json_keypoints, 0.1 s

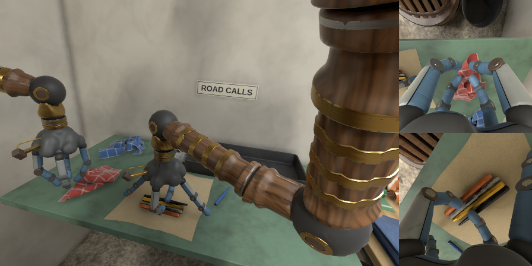R 439 24 19, 0 -1 -100, 100 0 0, 23, tips 0 -21 163, 142 0 161, 0 21 163, -143 0 160. L 378 338 89, 0 0 -100, -71 71 0, 31, tips 0 25 179, 25 0 179, 0 -25 179, -25 0 179. Base. Camera -42 -196 485, 90 22 -36, 26 -96 6
{"right": {"points": [439.3, 25.0, 139.1, 418.0, 24.3, 19.0, 460.9, 24.3, 19.1], "thumb": [0.0, -21.5, 162.8], "index": [142.3, 0.0, 160.9], "middle": [-0.1, 21.0, 162.9], "ring": [-142.9, -0.1, 160.4]}, "left": {"points": [377.6, 337.5, 208.9, 360.1, 355.8, 88.9, 396.0, 319.9, 88.9], "thumb": [0.0, 25.0, 179.4], "index": [24.7, 0.0, 179.3], "middle": [-0.2, -25.3, 179.4], "ring": [-25.0, -0.1, 179.1]}, "base": [0.0, 0.0, 0.000]}

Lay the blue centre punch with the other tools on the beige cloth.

{"right": {"points": [440.4, 22.8, 156.4, 419.0, 22.1, 36.3, 462.0, 22.2, 36.4], "thumb": [0.0, -21.5, 162.7], "index": [146.0, 0.0, 157.4], "middle": [-0.1, 21.2, 162.9], "ring": [-147.3, -0.1, 156.5]}, "left": {"points": [377.6, 337.5, 208.9, 360.1, 355.8, 88.9, 396.0, 319.9, 89.0], "thumb": [0.0, 25.4, 178.9], "index": [24.6, 0.0, 179.3], "middle": [0.0, -25.2, 179.2], "ring": [-25.4, 0.0, 179.0]}, "base": [0.0, 0.1, 0.000]}
